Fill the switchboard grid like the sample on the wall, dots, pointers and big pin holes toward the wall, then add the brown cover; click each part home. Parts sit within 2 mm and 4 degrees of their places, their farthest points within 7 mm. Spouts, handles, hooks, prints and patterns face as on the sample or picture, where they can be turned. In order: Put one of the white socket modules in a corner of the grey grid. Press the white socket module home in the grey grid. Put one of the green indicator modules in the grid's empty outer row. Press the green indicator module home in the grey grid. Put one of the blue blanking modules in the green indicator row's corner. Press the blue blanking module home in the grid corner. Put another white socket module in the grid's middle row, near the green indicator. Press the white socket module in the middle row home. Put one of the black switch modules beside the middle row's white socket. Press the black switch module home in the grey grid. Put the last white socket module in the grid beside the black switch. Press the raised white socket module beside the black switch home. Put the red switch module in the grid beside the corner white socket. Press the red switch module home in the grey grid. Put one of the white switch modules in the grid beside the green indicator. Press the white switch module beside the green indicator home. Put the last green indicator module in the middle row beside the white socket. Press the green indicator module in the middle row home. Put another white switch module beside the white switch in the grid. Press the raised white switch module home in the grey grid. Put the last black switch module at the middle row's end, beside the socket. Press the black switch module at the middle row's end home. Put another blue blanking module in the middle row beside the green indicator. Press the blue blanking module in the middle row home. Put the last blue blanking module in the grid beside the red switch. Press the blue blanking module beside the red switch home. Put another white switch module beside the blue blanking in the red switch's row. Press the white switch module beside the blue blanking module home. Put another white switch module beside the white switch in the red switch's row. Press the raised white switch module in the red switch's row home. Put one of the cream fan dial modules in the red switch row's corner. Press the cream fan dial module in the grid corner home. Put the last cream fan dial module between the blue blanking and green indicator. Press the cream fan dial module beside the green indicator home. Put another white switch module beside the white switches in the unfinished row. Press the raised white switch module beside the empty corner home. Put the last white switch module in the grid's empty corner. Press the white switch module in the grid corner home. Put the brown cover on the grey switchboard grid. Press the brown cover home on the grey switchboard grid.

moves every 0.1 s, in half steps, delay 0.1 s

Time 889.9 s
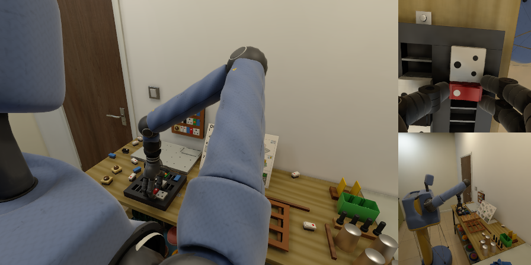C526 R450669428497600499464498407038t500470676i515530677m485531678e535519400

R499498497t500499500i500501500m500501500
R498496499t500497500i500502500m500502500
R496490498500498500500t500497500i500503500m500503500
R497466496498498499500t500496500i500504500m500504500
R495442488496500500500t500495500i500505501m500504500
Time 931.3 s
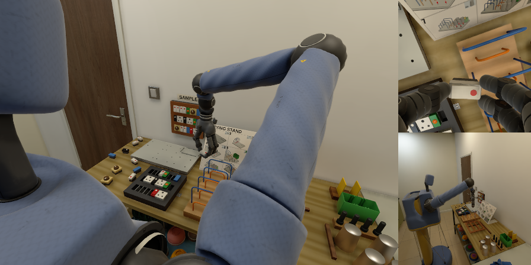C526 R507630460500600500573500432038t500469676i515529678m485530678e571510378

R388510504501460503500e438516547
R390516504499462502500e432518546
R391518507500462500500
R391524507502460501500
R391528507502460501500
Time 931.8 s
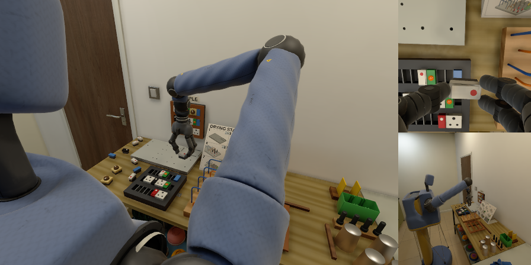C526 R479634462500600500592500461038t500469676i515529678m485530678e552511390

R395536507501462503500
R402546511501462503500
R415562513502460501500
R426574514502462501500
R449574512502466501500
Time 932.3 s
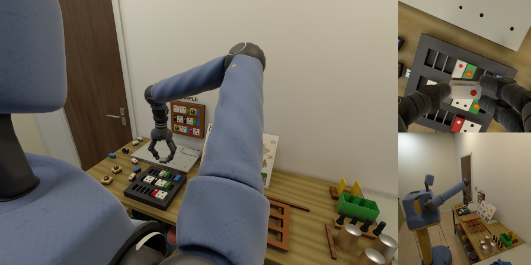C526 R453646465500600500600500497038t500469676i515529678m485530678e531517400

R472564511502466501500
R490538506502446501500e470504507
R499512502502422501500
R501496498501408503500
R499494497501406503500
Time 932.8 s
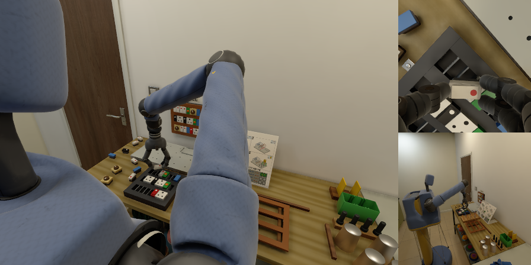C526 R446659468500600500591500541038t500469676i515529678m485530678e520521404

R499496497502406501500
R500498500502412501500
R500498500500444500500
R499498497500478500500
hold
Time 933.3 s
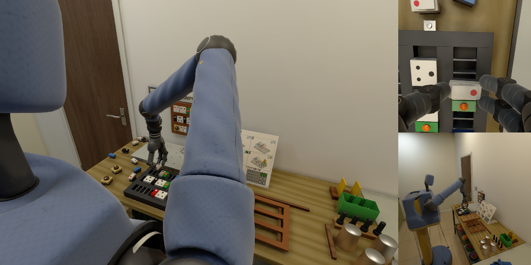C526 R446659468500600500538500592038t500469676i515529678m485530678e512512400

hold
hold
hold
R499498497
R501500498
hold
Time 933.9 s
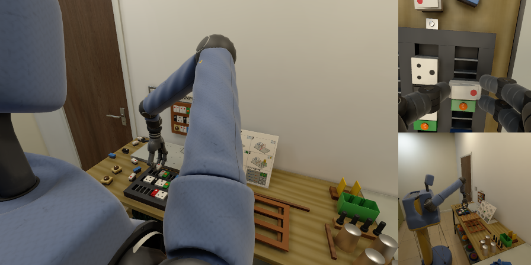C526 R446659467500600500537500593038t500469676i515529678m485530678e512512400

hold
hold
R496510498
R496524498
R496528498
R498522499
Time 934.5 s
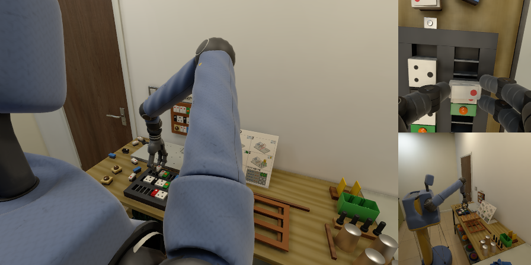C526 R446663467500600500537500593038t500469676i515529678m485530678e512514401

R499516497
R499516497
R499522497
R499532497
R498528499
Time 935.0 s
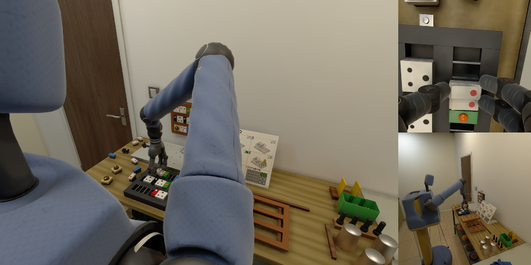C526 R446668467500600500537500593037t500469676i515529677m485530678e511517403

hold
hold
R496504498t500516495i500489497m500488497
R496498498t500506498i500496499m500496499
R496496498t500499500i500501500m500501500
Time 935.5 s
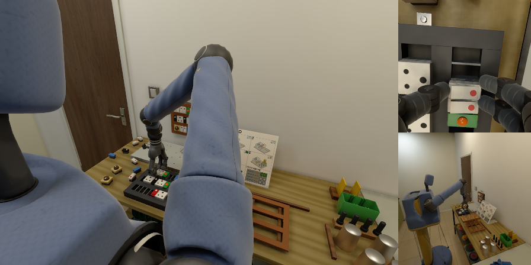C526 R446669467501600500537499593038t500469676i515529677m485530677e511518403

R496490498t500498500i500502500m500502500
R498464499503500499500t500497500i500503500m500503500
R502442505505500498500t500496500i500504500m500504500
R515448537511500497500t500496500i500505500m500504500
R527476566512500495500
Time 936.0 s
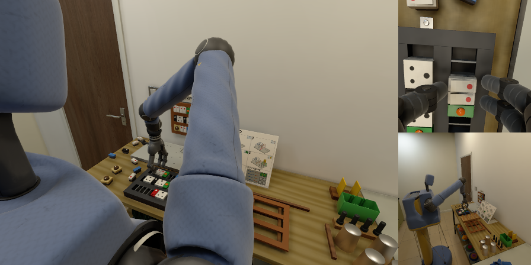C526 R446661469501600503537497593046t500464676i515533678m485534677e511513401

R521498551508500497500i500503500
R503508515t500499500m500501500
R496516494503500499500
R496520491
R496530491
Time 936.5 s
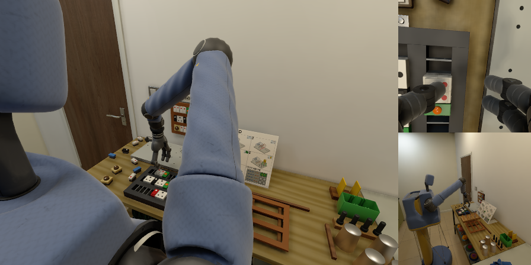C526 R450662477503600508537492593051t500462676i515536678m485536677e510514401

R496534491
R497526492m500501501
hold
Rt500495503
Rt500493503
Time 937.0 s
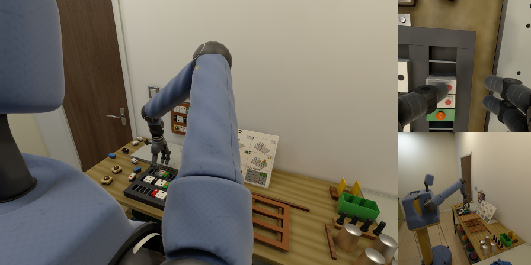C526 R449665475502600506537493593048t500466674i515536678m485537678e510516403

R501518498t500493504
R501510498t500492504e494500504
R499496497t500491504e493486505
R499478497e495470504
R498456495t500492502e497456501
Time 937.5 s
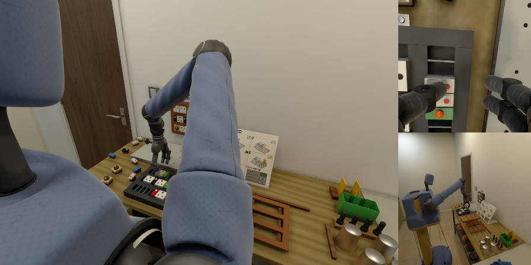C526 R449664476502600506537493593053t500461678i515536678m485537678e510515403

R498442495t500500499e499450497
R497444496t500504499e498454499
R497452496t500505498e498462504
R498456499e498464504
R498460499e500466504
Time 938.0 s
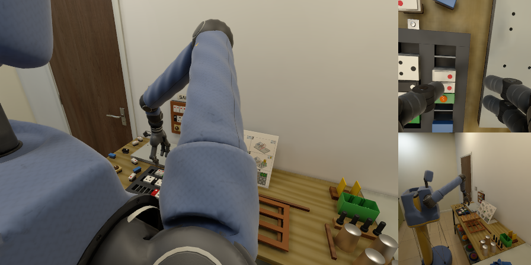C526 R449651475503600508537491593053t500461677i515536678m485537678e509502402

R499462497e500468504
R499468497e499472506
hold
hold
hold
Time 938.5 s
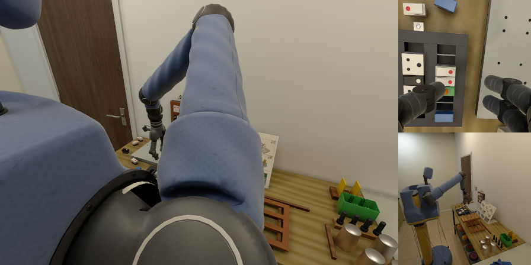C526 R449645475503600508537491593052t500462677i515536678m485537678e509493403

hold
hold
hold
B500503499
B500508498
B500515496
